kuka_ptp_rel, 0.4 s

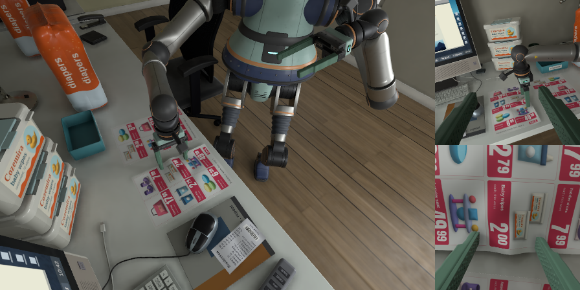R joints 57 34 -54 73 -121 97 -12, 527 -265 17, 0 0 -100, 65 -76 0, 73. L joints 40 30 -20 141 -119 75 11, 394 28 332, 52 -80 -29, -85 -53 -7, 80. Torso joints 275. Camera 944 -69 645, -63 -8 -77, -18 98 4

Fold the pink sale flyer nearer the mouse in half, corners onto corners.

R: PTP_REL {A1 3.22, A2 -3.53, A3 -0.57, A4 -4.50, A5 -0.27, A6 0.92, A7 -0.58}
R: GRIP(80.0)
